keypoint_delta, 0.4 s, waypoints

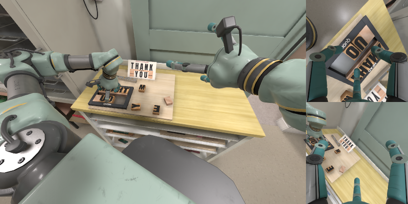R 124 167 300, -34 29 89, 93 0 36, 142, tips 0 -82 147, 71 41 147, -71 41 147. L -258 454 441, -38 92 13, -85 -40 35, 77, tips 0 46 146, 40 -24 147, -40 -23 146. Base. Camera 546, 0 77 64, 100 0 0

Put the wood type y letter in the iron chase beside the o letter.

R500500500 L536495475531500558505503501t500500500i500500500m500500500 B500500500
